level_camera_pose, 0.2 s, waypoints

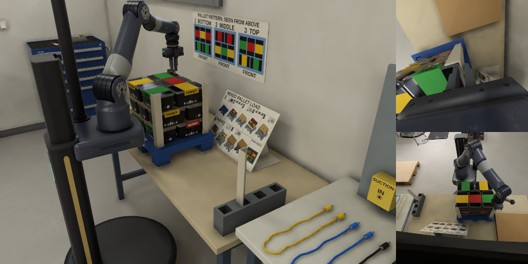R -144 478 1803, 0 100 0, 84 0 55, 14. Base. Camera 841, -1 44 90, 100 2 0
R464619701500600500584500555014 B500500500

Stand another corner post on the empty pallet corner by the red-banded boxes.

R464619701500600500583500555014
